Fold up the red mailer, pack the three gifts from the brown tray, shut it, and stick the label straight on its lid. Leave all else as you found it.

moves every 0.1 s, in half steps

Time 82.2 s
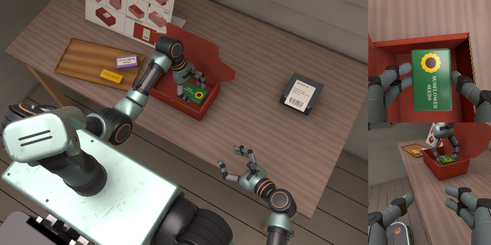C565 R521776344443538573579500562049t500466645i512533647m488533647e527743227 L492791415532593481437506423059t500541646i512464647m488466647e428748361

L503554509508500511500
L500544502
L498540502504498503500
L498532502
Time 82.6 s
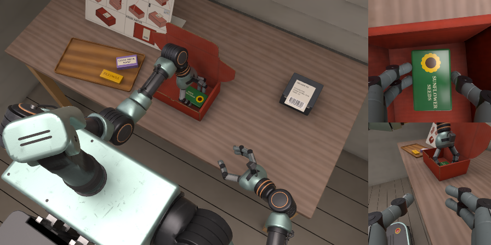C565 R521776344443538573579500562049t500466645i512533647m488533647e527743227 L493803416527595485437506423059t500541646i512464647m488466647e430748361

L498526500
hold
L496502497
hold
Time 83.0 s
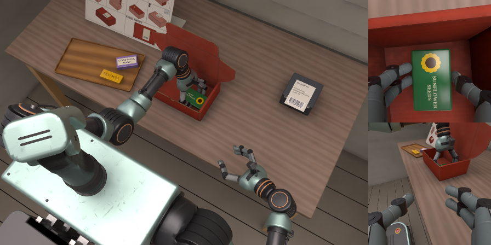C565 R521776344443538573579500562049t500466645i512533647m488533647e527743227 L493806416527595485437506423059t500541646i512464647m488466647e430748361

hold
L498498500
hold
Lt500495500i500504500m500504500
Lt500500501i500501500m500501500
Lt500502500i500499500m500499500
Lt500503500i500497500m500497500
Li500497500m500497500
hold
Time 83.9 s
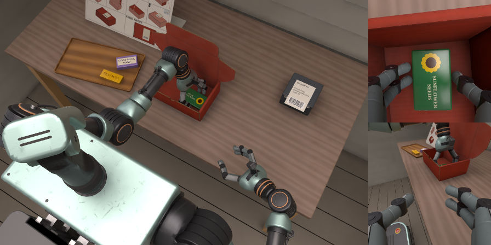C565 R521776344443538573579500562049t500466645i512533647m488533647e527743227 L493806416527595485437506423064t500544646i512462647m488464647e430748361

Lt500499500i500497500m500495500
Lt500498500
L498494500
L498488500
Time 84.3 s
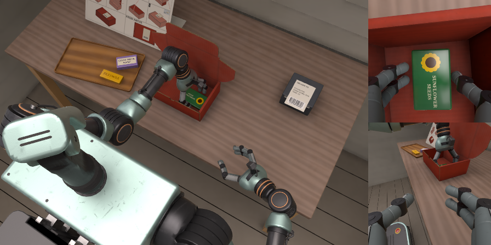C565 R521776344443538573579500562049t500466645i512533647m488533647e527743227 L493806416527595485437506423066t500543646i512460647m488460647e430748361

L498478500
L498468498
L498466498
L498474498
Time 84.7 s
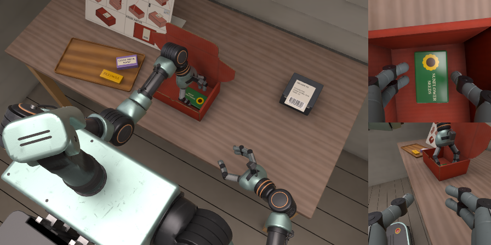C565 R521776344443537573579500562049t500466645i512533647m488533647e527743227 L493800416527595485437506423066t500542646i512459647m488459647e430748361

L498482500
hold
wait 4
L496498499
hold
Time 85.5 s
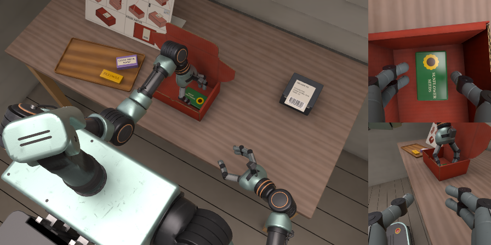C565 R521776344443537573579500562049t500466645i512533647m488533647e527743227 L493798416527595485437506423066t500542646i512459647m488459647e430748361

hold
hold
L496486497498500498500t500506500i500493500m500493500
L493470495495500493500
L489446490492500487500
